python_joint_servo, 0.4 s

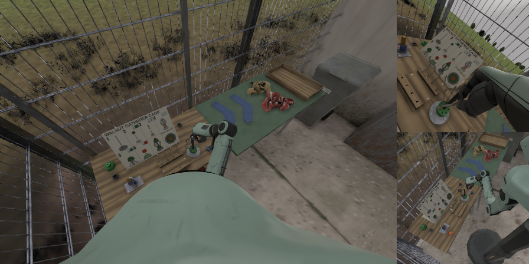R joints 25 9 105 42 -97 -61, 549 -55 221, 7 10 -99, 66 74 12, 0, tips 19 46 148, 23 63 150, 8 54 76, -14 52 67. Torso joints 831. Base. Camera 100 -8 979, 56 -6 -83, -10 -99 0
arm.servo_j([0.439, 0.152, 1.838, 0.737, -1.691, -1.063])
arm.gripper.move(0.000)
arm.move_thumb(0.019, 0.046, 0.148)
arm.move_index(0.023, 0.063, 0.150)
arm.move_middle(0.008, 0.054, 0.076)
arm.move_ring(-0.014, 0.052, 0.067)
torso.move(0.831)
base.move(0.000, 0.000, 0.000)

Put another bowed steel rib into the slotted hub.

arm.servo_j([0.391, 0.244, 1.590, 0.687, -1.485, -1.081])
arm.move_thumb(0.022, 0.061, 0.143)
arm.move_index(0.025, 0.048, 0.145)
arm.move_middle(0.008, 0.053, 0.076)
arm.move_ring(-0.014, 0.051, 0.068)
